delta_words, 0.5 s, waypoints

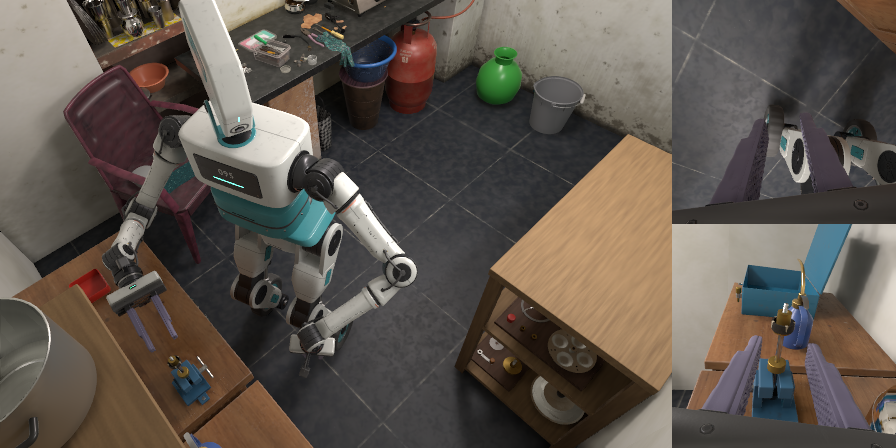R -478 1035 473, 56 23 -80, -82 0 -57, 46. L -148 1422 589, -7 97 22, -99 -9 8, 34. Base. Camera 2040, -4 79 62, 100 5 0

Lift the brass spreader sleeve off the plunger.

R right 0 tipaway 0 L left 15 up 203 near 35 tipnear 15 cw 14 tipleft 4 B500500500
